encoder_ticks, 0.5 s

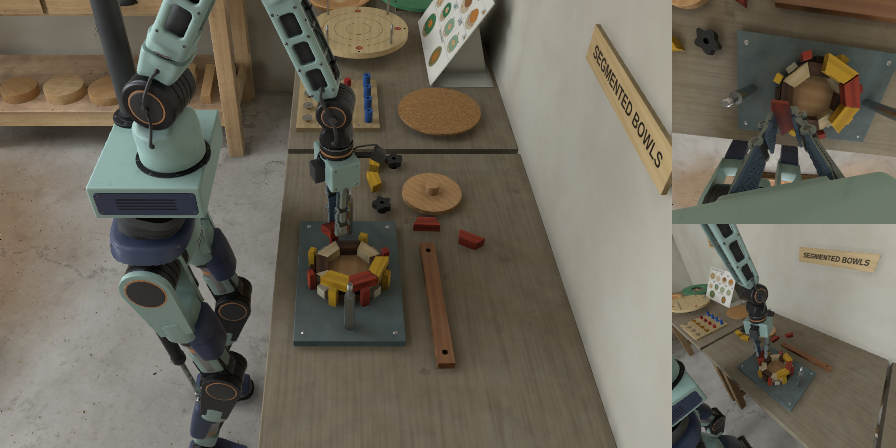R joints 14 23 4 135 -3 22 -30, 362 -60 123, 1 0 -100, 38 -92 0, 25. Torso joints 440. Base. Camera 367 -1033 1042, -1 72 -69, 100 0 0
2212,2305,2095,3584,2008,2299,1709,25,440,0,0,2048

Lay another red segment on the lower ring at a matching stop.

2209,2316,2093,3584,2006,2288,1711,14,440,0,0,2048
